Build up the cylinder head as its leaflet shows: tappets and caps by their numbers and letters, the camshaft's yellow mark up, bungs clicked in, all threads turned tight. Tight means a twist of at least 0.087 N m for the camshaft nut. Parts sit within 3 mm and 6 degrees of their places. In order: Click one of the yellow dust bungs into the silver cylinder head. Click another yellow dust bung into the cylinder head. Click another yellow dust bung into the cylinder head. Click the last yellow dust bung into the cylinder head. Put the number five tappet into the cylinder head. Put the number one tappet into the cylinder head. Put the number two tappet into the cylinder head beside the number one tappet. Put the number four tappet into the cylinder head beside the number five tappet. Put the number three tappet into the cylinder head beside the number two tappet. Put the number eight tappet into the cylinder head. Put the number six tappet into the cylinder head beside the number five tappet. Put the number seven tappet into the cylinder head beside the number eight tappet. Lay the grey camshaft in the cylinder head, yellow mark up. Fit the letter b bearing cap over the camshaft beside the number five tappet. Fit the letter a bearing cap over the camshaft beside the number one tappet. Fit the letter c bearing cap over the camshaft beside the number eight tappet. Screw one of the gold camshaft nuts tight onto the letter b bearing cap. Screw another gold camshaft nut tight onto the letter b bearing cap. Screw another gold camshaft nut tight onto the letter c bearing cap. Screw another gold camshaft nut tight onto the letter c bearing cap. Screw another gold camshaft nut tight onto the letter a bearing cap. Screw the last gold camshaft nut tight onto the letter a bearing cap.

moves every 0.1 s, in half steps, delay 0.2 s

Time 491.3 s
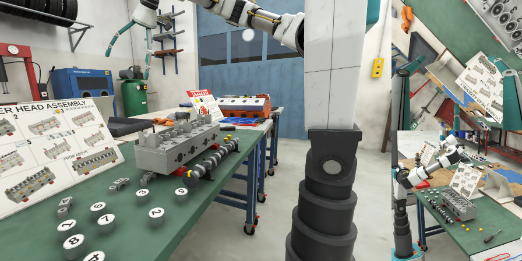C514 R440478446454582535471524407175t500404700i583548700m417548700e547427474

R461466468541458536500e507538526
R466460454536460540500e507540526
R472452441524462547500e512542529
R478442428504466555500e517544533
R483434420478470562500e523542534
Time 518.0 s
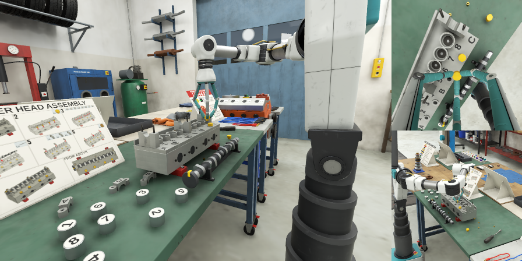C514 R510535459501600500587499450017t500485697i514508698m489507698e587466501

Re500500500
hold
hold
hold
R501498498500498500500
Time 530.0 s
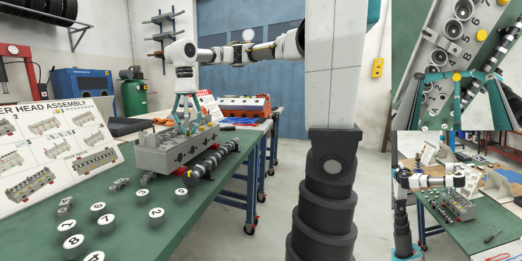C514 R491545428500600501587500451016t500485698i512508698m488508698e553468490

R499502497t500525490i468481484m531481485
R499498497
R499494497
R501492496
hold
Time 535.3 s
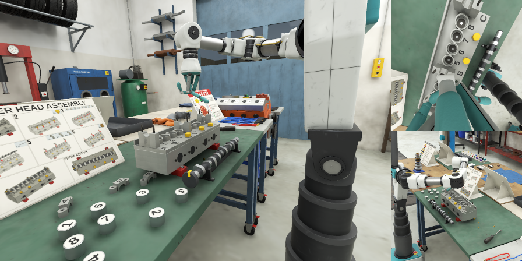C514 R497526451499600498576499435099t500580656i460468586m532482552e573461498

R537502648494552498500t500435541i517520424m482517455
R537508648494554498500t500436542
R535518647494556498500i519520427
R535530644494556498500i517519423
R532548638492556497500t500436541i517520424
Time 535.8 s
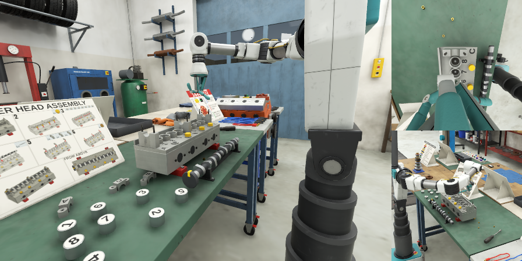C514 R505527484498600492548494412099t500580655i460467586m532482552e594464502

R529570627492554497500i520520426e525526502
R524592614492552497500e512528500
R516614592493550496500i523522425
R510628569495548497500i517520424
R503644540495544497500t500436542i517520425
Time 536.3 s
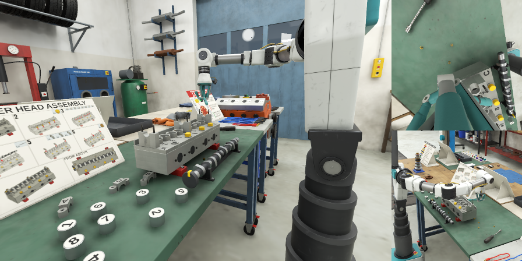C514 R511539513496599487508487401099t500580654i461468586m532482552e601469502

R497648519495540497500i520520426
R493644500495534497500i520520427
R492632487497530498500i517519423
R492606483498520499500i517519424
R495576485i520520426
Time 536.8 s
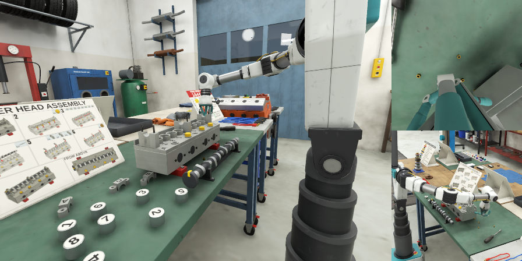C514 R512569522495598482476482405099t500580655i461468586m532482552e597480502

R497540491
R499516494i523522425
Ri517519424
Ri517520425
Ri520520426
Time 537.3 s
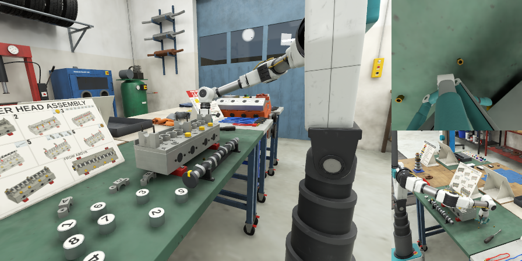C514 R510585520494598482468481407099t500580655i461468586m532482552e594487501

R501498496i520520427
R501508496i517519423
R499518494i517519424
R497520486494500501500i520520426m482517455
R493514474491500503500
R491506466491500503500i523522425
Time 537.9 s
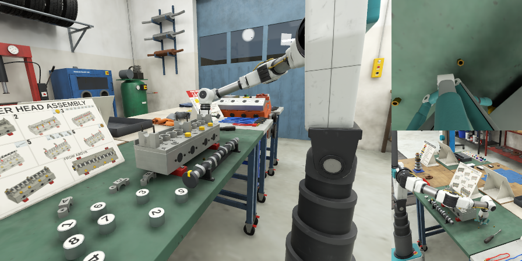C514 R510587520494598482468481407099t500580655i461468586m532482552e594487501

R489500462493500503500i517519424e497504501
R488500463492500505500i517520425e497504501
R488502463490500505500i520520426
R490502465491500503500i520520427
R488500463493502503500i517519423
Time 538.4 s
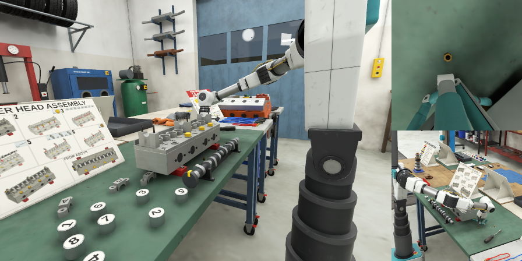C514 R508589513491597476469474409099t500580655i461468586m532482552e593489501

R484498473497510501500i517519424
R484498485497518501500i520520426
R479498499500524500500
R477498506500524500500i523522425
R472496510500518500500i517519424
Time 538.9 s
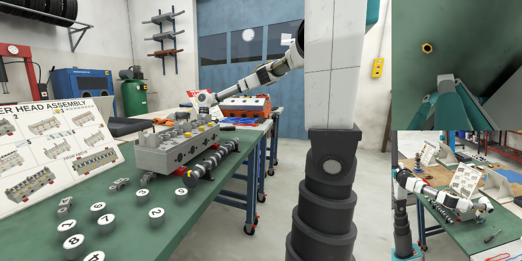C514 R504590507489595472463470412099t500580655i461468586m532482552e593490500

R470496514i517520425
R467496514i520520426
R469496515i520520427
R480490509i517519423
R492482502i517519424
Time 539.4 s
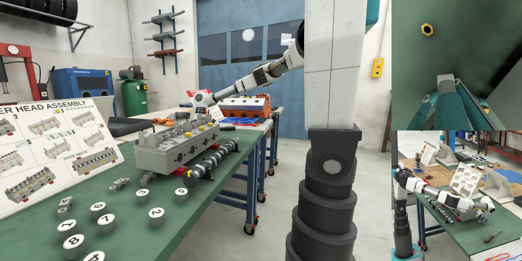C514 R498590511486595473455470416099t500580655i461468586m532482552e588491500

R501472498i520520426
R502466497
R502474497i523522425
Ri517519424
Ri517520425
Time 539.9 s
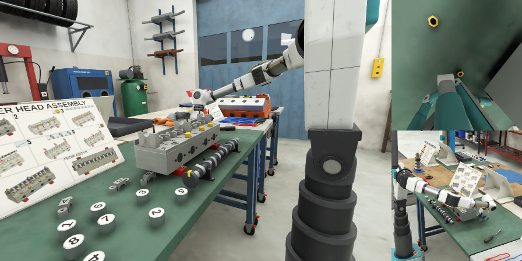C514 R496586512486595473455470416099t500580655i461468586m532482552e586490500

Ri520520426
Ri520520427
R499492497i517519423
R497476498503496499500i517519424
R491450499507492500500i520520426
R484414499512482500500
R479384499517474499500i523522425
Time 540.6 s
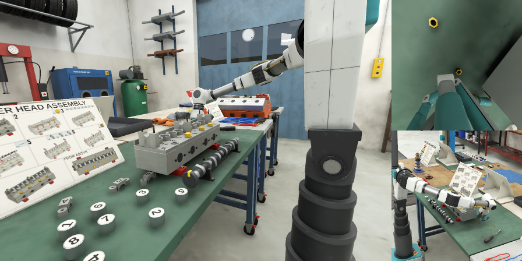C514 R496584512486595473455470416099t500580655i461468586m532482552e587489500

R475366498521464497500i517519424
R473358497525460495500i517520425
R472356499526456493500i520520426
R472356499526456493500i520520427e457424493
R474360500523458491500i517519423
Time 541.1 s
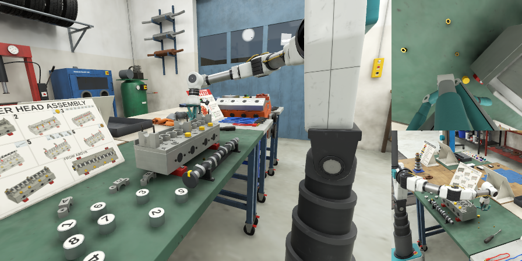C514 R492562513491598483473481406099t500580655i461468586m532482552e584478501

R475368498520464491500i517519424
R479392499514474493500i520520426
R487420498510484495500
R494454498i523522425
Ri517519424
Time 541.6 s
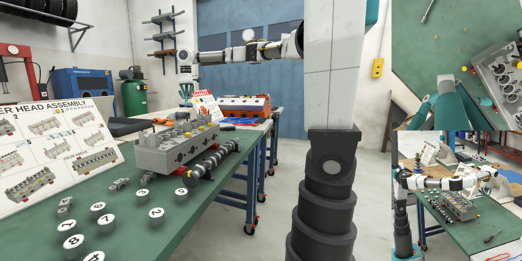C514 R487533514499600498501498400099t500580655i461468586m532482552e576463499

Ri517520425
Ri520520426
Ri520520427
Rt500442538i514519429m485517457
Rt500430544i501509444m500506473
Rt500390553i474487496m530485522
Rt500343551i494495572m513491599
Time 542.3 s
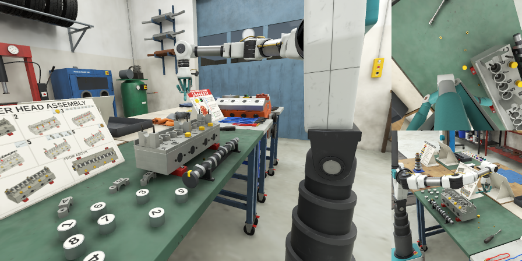C514 R486528514500600500504500400099t500580653i461468586m532482552e574460498

Rt500324541i566538617m441533649
Rt500333532i630579594m366581627
Rt500356507i612574542m377588561
Rt500420488i566550496m427561499
Rt500486495i526523491m475523490
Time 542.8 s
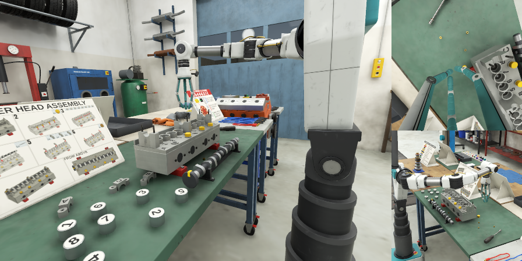C514 R486528514500600500504500400089t500434709i542510713m458515711e574460498

Rt500498499i513514494m492511494
Rt500500499
Rt500501500i501503498m500500499
Rt500501500
Rt500501501i500501498m501499500
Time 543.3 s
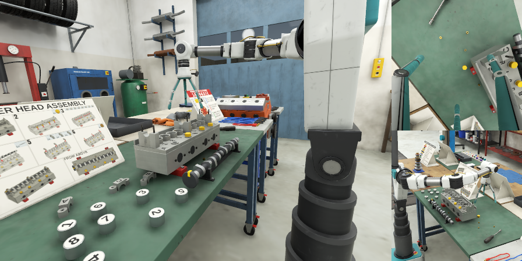C514 R486528514500600500504500400175t500401698i584546703m415551700e574460498

hold
Rt500501501m501499500
Rt500501500i500501499m500499499
Rt500504500i497500499m503498499
Rt500510500i492497499m507495499
Rt500512500i490495499m510494500
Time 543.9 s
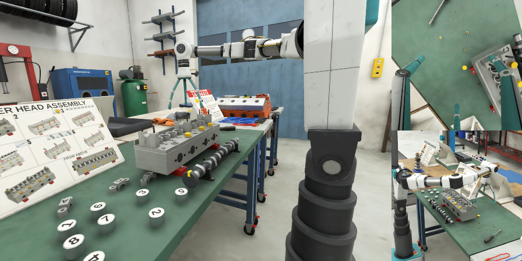C514 R486528514500600500504500400175t500402699i584547701m416549700e574460498

Rt500512500i491495499m510494500
Rt500512500i491495500m510494500
Rt500512500i490494500m509494500
Rt500512500i490494500m509494500
Rt500512500i490494500m510494500
